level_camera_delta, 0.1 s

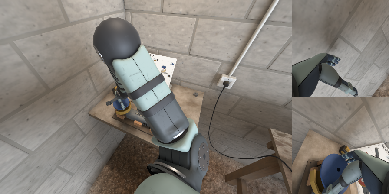R -154 512 467, -1 100 0, -46 -1 89, 81, tips 12 -16 100, 18 90 104, 4 91 104, -11 87 102. L -464 376 55, -6 100 -1, 85 5 -52, 81, tips 13 11 103, 18 -89 104, 3 -90 105, -10 -90 102. Base. Head -58 45. Camera 630, 0 70 71, 100 0 0

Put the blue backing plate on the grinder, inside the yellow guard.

R500507500500500500498t499504501i499494501m500497501r500499500 L500500500 B500500500
